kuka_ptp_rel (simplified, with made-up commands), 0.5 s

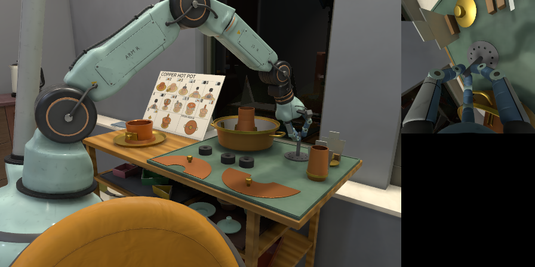R joints 6 35 79 2 24 -147, 686 -73 93, 50 -5 -87, -66 63 -42, 12, tips 0 -15 147, 12 7 147, -11 6 148. Torso joints 145. Base. Camera -163 -704 389, 55 79 -28, 82 -57 -1

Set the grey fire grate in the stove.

PTP_REL {A1 0.24, A2 -1.97, A3 -0.88, A4 1.16, A5 2.96, A6 -1.96}
GRIP(0.0)
SET_thumb({thumb_x 0.0, thumb_y 2.6, thumb_z -1.1})
SET_index({index_x -4.3, index_y -2.7, index_z -2.8})
SET_middle({middle_x 4.1, middle_y -2.5, middle_z -2.1})
